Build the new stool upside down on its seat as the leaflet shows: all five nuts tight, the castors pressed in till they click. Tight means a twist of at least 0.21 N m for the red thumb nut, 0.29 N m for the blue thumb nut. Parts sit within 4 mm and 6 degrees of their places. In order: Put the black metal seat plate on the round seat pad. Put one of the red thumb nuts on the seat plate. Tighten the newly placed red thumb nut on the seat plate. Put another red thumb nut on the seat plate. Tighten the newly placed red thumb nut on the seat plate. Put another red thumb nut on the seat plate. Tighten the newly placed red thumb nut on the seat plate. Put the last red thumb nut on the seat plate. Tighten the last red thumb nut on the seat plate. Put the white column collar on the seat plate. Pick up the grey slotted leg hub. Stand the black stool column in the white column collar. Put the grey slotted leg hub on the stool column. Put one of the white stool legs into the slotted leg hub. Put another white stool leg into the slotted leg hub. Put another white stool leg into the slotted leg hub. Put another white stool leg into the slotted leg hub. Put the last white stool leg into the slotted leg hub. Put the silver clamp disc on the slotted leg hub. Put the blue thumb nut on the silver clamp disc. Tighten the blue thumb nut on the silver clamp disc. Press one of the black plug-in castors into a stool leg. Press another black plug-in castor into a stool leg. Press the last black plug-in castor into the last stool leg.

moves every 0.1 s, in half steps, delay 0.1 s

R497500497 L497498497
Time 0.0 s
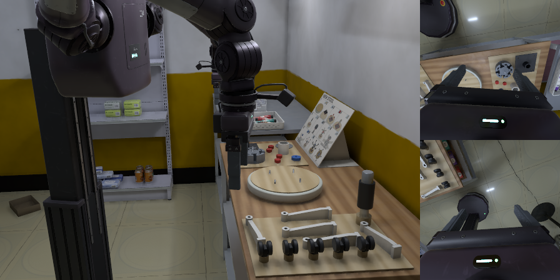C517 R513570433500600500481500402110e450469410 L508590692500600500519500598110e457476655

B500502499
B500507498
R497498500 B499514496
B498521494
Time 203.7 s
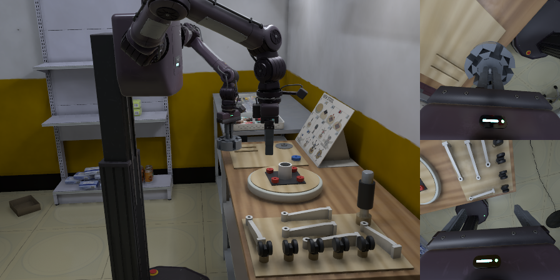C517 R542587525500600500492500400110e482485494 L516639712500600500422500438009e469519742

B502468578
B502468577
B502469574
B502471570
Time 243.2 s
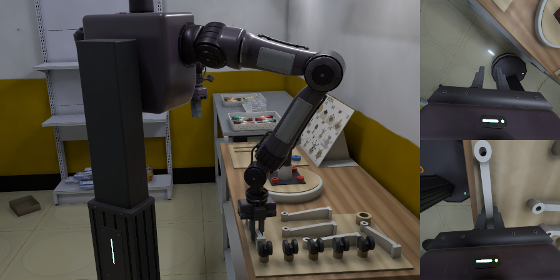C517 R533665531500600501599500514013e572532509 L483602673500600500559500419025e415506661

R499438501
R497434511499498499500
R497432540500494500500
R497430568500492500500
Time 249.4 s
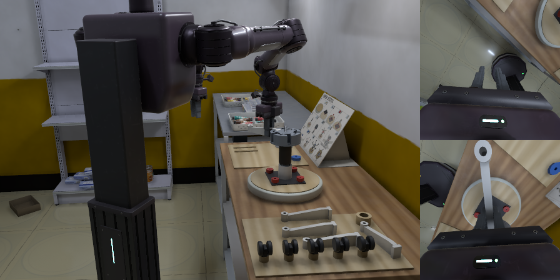C517 R557617649500600500576500565013e563514581 L483602673500600500559500419025e414505661

hold
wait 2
R499498499500500500516
hold
hold
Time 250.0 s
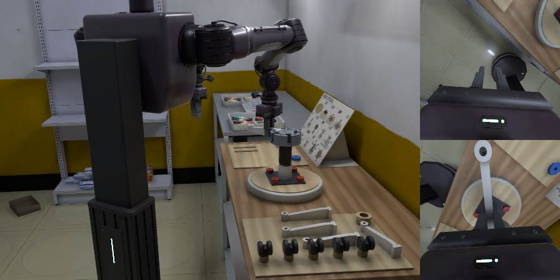C517 R558617649500600500576500565013e563514581 L483602673500600500559500419025e414505661

hold
hold
hold
hold
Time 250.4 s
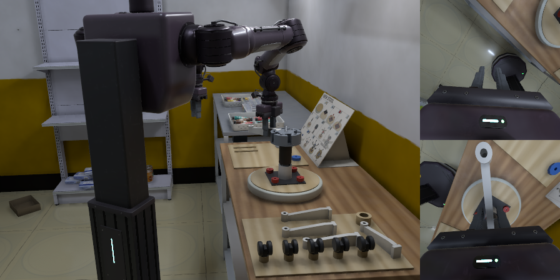C517 R558617649500600500576500565029e563514581 L483602673500600500559500419025e414505661

hold
hold
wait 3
R499470496
R497442494500500500506
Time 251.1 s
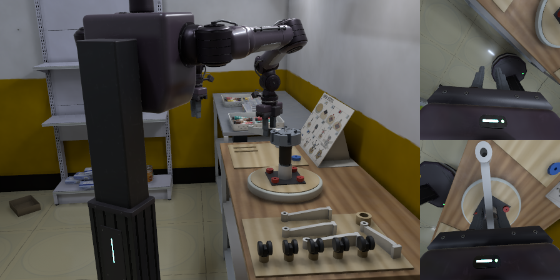C517 R558617649500600500576500565029e563514581 L483602673500600500559500419025e414505661

R497422483500496500500
R497416460500492500500
R498434425500484500500
R501464391500476500500e541474411
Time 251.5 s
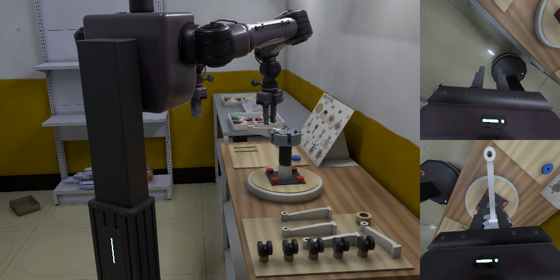C517 R557601645500600501574500567029e566507575 L483602673500600500559500419025e414505661

R504492374500472500500
R505512373500472500500
R509530377497472500500
R512540383497472500500
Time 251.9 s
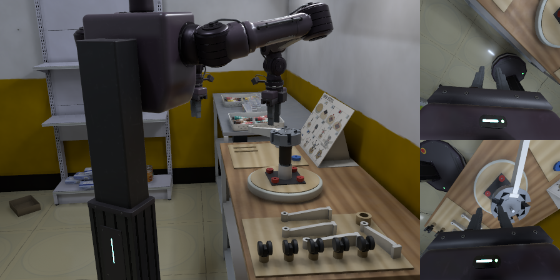C517 R558598619500600502559499580035e576504551 L483602673500600500559500419025e414505661

R514548387499474501500
R515552388500476500500
R518558391500476500500
R521562394499474499500
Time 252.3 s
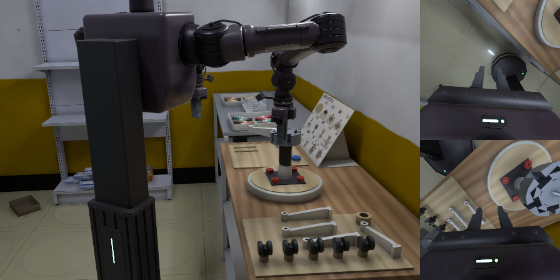C517 R562609594500600501542499591035e578511527 L483602673500600500559500419025e415505661

R524564397499474499500
R527568400500476500500
R529570402500478500500
R531572404499478499500
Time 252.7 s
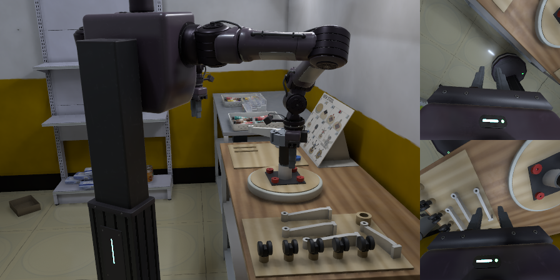C517 R568624572499600501524499597035e572518506 L483602673500600500559500419025e415505661

R532574408499476499500e484500468
R534574409500476500500e494494486
R534572415500480500500e501494499
R532566425501482499500e509502508
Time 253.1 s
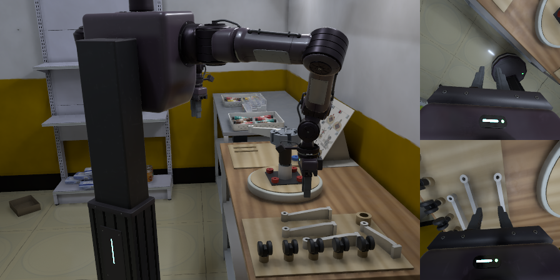C517 R576640551499600500507500600035e568519497 L483602673500600500559500419025e415505661

R525550443501486499500e510504513
R515534462500490500500
R507516482
hold
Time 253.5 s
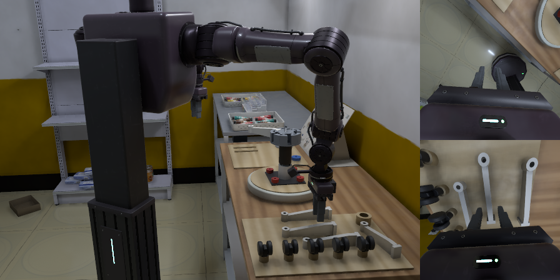C517 R582653538499600500496500600035e569519499 L483602673500600500559500419025e415505661

hold
hold
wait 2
R497498500
R496498501
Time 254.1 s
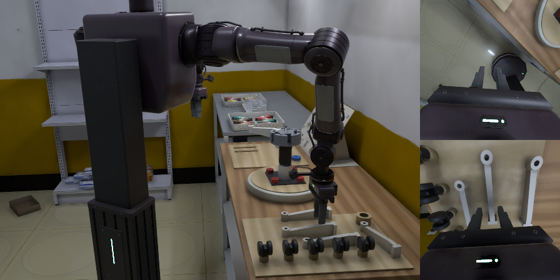C517 R582653537499600500495500600035e569519500 L483602673500600500559500419025e415505661

hold
hold
hold
R499516501501500499500
R499536504
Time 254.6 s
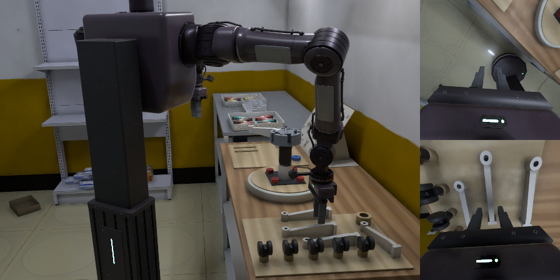C517 R582653538499600500495500600035e569519500 L483602673500600500559500419025e415505661

R497544503e516524541
R499540501e510526532
R496532499
R496522499
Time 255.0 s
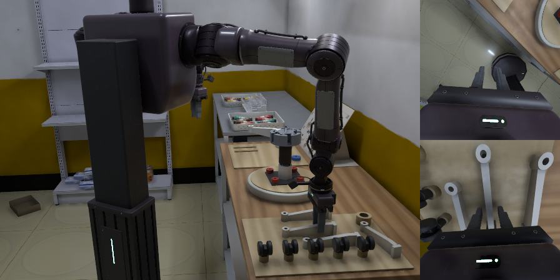C517 R582662538500600500495500600035e572524507 L483602673500600500559500419025e415505661

R499510501
hold
hold
R499498499499500499465
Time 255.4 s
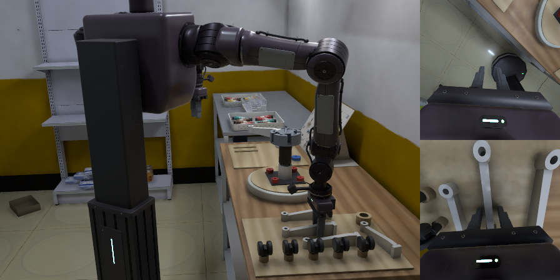C517 R582666538500600500495500600035e573526509 L483602673500600500559500419025e414505661

hold
hold
hold
hold
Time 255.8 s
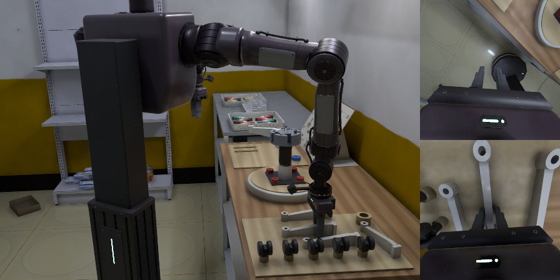C517 R582666538500600500495500600016e573526510 L483602673500600500559500419025e415505661

hold
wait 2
R497472500
R497446500
R497432500
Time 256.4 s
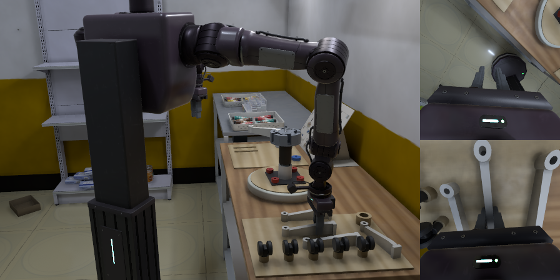C517 R582663538500600500495500600013e573525508 L483602673500600500559500419025e415505661

R494426503500498500500
R490414521
R485402541500496500500
R479396555500494500500
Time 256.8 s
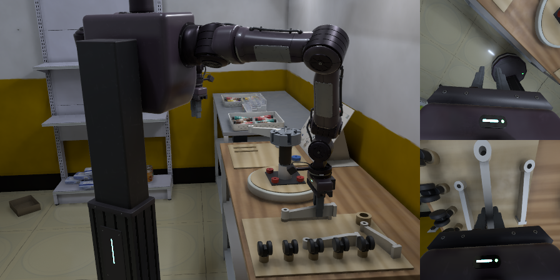C517 R581647540501600500494500600013e567517496 L483602673500600500559500419025e414505661

R476398564500492500500
R473402572499492501500
R472406579499492501500
R468412586500490500500
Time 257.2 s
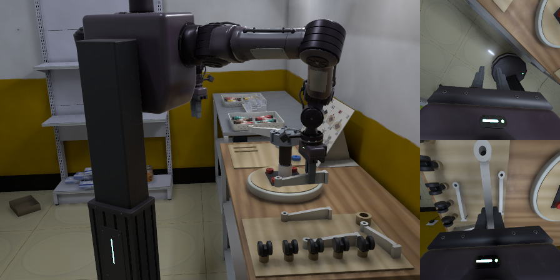C517 R576625554501600500489500599013e565514492 L483602673500600500559500419025e415505661

R464420593500490500500
R462432601499490501500
R461442605499488501500
R461454610500488500500e540510613
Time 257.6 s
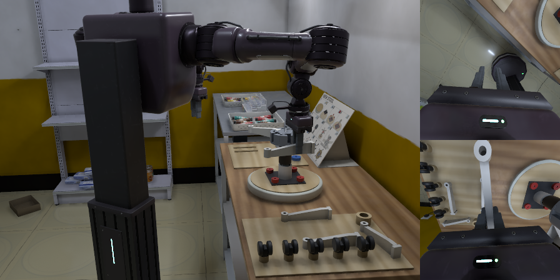C517 R569607574500600500481500598013e571518504 L483602673500600500559500419025e415505661

R457466615500488500500e532494624 Le507498499
R455482616500486500500e522476634 Le507500499
R457494615501486499500e506464636 Le503502500
R457506609503488500500e492458630
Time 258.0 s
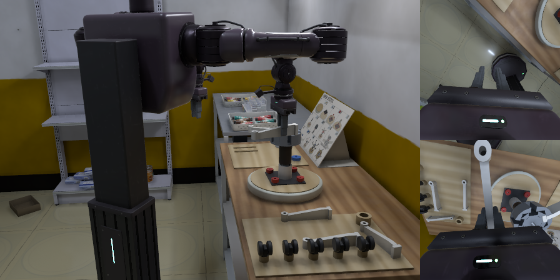C517 R561600599500600500471500596013e578517530 L483602673500600500559500419025e415505661

R461516596501490501500e482460617
R472516574500492500500e478472596
R480512551501494499500e483488562
R489508523503496500500e492500528
